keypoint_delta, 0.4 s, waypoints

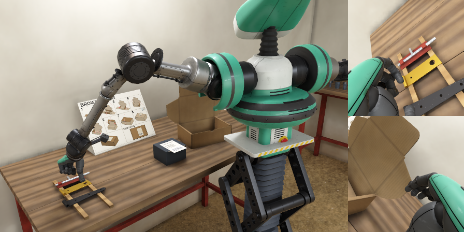R 361 513 1657, -38 90 19, -81 -43 39, 86, tips 15 -4 124, 21 98 125, 4 97 125, -13 98 122, -28 99 105. L -379 608 1005, 0 100 -1, 65 -1 -76, 26, tips 17 -18 106, 16 -76 108, 6 -43 74, -10 -40 66, -22 -39 59. Base. Camera 1559, -1 34 94, 100 3 0

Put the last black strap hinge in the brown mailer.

R499500500498499503505503499t500501500i500500500m500500500r500500500l500499500 L503548499497500504504500497t499497499i500503499m500500500r500500500l500501499 B500500500
